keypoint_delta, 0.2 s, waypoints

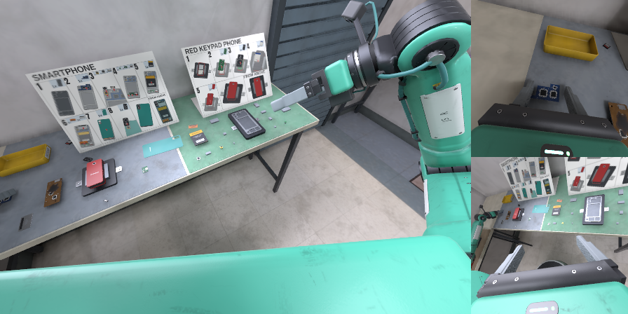R 123 223 336, -68 67 30, 62 31 72, 110. L -791 525 238, -36 64 68, 88 -1 47, 64. Base. Camera 1387, 0 79 61, 100 0 0

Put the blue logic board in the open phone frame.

R500500500500500500500500500 L500504500 B500500500
